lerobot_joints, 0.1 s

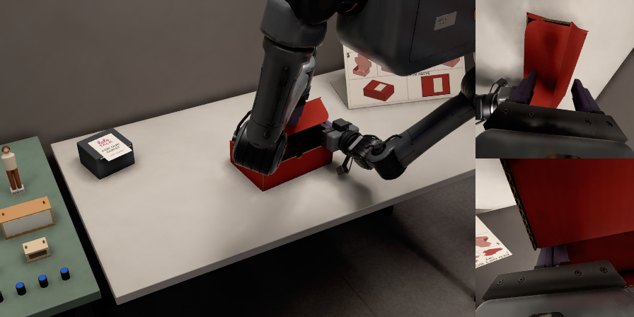R joints -9 9 -59 66 62 16 32, 384 -93 107, 100 3 -8, -3 100 3, 6. L joints 5 14 -50 110 13 -93 -49, 375 31 194, 26 0 -97, 96 4 26, 70. Torso joints 618. Base. Camera -742 860 1045, 69 -42 -59, -53 -85 -1
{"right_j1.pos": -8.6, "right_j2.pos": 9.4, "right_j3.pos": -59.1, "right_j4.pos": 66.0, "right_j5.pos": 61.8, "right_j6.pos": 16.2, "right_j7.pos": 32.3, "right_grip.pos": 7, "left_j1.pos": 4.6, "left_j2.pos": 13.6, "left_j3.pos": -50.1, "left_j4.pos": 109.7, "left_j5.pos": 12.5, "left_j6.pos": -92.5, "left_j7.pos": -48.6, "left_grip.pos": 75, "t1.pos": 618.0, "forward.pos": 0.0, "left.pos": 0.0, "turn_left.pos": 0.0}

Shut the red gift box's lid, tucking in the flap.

{"right_j1.pos": -8.8, "right_j2.pos": 9.4, "right_j3.pos": -59.2, "right_j4.pos": 66.0, "right_j5.pos": 61.9, "right_j6.pos": 16.4, "right_j7.pos": 32.3, "right_grip.pos": 4, "left_j1.pos": 3.9, "left_j2.pos": 12.3, "left_j3.pos": -48.5, "left_j4.pos": 106.5, "left_j5.pos": 12.1, "left_j6.pos": -90.5, "left_j7.pos": -49.7, "left_grip.pos": 52, "t1.pos": 617.9, "forward.pos": 0.0, "left.pos": 0.2, "turn_left.pos": 0.0}
